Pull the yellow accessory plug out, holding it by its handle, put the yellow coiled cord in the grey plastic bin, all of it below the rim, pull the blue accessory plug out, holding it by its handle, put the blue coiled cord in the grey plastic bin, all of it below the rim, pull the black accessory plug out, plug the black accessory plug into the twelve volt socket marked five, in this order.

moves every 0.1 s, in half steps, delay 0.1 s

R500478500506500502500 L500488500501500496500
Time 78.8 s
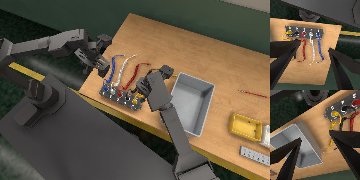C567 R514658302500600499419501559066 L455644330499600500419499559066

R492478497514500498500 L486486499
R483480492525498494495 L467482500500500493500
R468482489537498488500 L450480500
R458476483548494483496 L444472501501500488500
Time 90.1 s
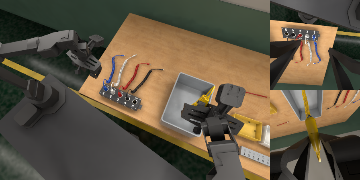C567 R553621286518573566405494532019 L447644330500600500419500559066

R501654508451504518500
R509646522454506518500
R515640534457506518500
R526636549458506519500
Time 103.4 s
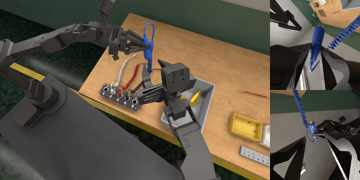C567 R511589309470516594405499470042 L509589322598517490501545589020

hold
hold
R494492521
R494500545503500502500
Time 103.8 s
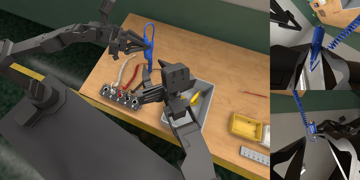C567 R511589309470516594405499470042 L509589322598517490501545589020

R489508564
R491508571
R492504564
R492498554502500501500
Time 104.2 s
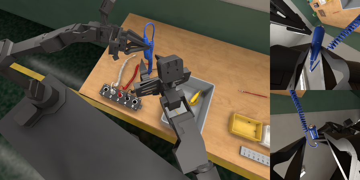C567 R509592316470517594405499470042 L509589322598517490501545589020

R495492536
hold
hold
R502482501504502501500
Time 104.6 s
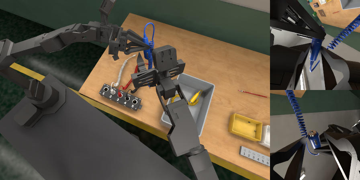C567 R507594323470518594405499469042 L509589322598517490501545589020

hold
hold
R500482497504500501460
R500482497504500501460
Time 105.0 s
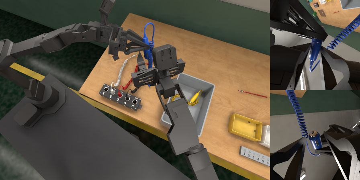C567 R508594324471518594405499470042 L509589322598517490501545589020

R500482497504500501475
L496478502
hold
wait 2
L496478502502500494521
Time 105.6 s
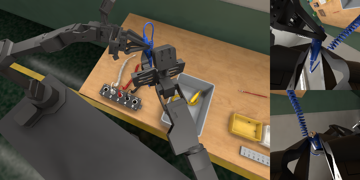C567 R508594324471518594405499470018 L509589322598517491501545590020

hold
hold
L496478502499500494500
L474470505
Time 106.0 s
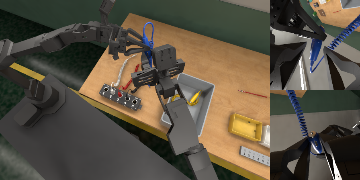C567 R508594324471518594404499470018 L509589322598516490501544590041

L436456509
R508472479506500502500 L400448513501494496500
R522454447508500503500 L374438511502486497500
R542444414509502504500 L386454505506476499500
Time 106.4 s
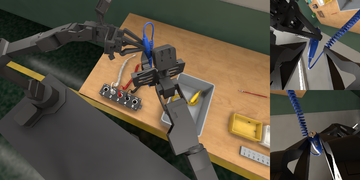C567 R508595324471519594404499470018 L504589323598519491499544590041

R565426384509506504500 L427496497511468506500
R587426375508510503500 L462530491517462510500
R603440383504516501500 L483546490520458513500
R616454399502520501500 L486540492523456512500
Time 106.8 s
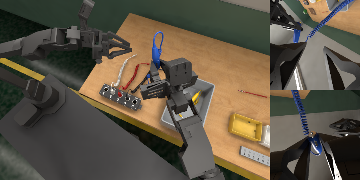C567 R516592311473519594404498473018 L494593323596525509481542589041

R625462414500522500500 L488532493523454510500
R629468425498524499500 L491536496522452511500
R631468429498524499500 L492536494522452511500
R629472432497524500500 L492534494520452510500
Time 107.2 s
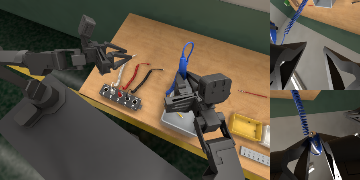C567 R534591301484523596401499484018 L493600323589530535456531584041

R626476432497524500500 L490532493519452512500
R610490437500522500500 L490546490519452512500
R584514448503518500500 L485568484518452513500
R551538458499514502500 L482594477516456512500
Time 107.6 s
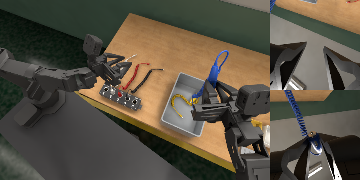C567 R552592293496528596400499496018 L491608322574533559434519572041

R522560464489512504500 L480612467513466510500
R501570468477510508500 L477628460512474507500
R490572467466510509500 L476640455510482507500
R482572467458510509500 L476644452508486506500
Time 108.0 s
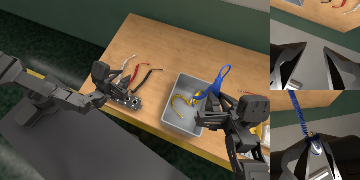C567 R556604290501537593400496503018 L488626317559533574420512559041

R482572467454512511500 L476644452508490506500
R483578472453512510500 L475646454506490505500
R486586479450512510500 L472648454506490505500
R488592486450512510500 L472648454506490505500
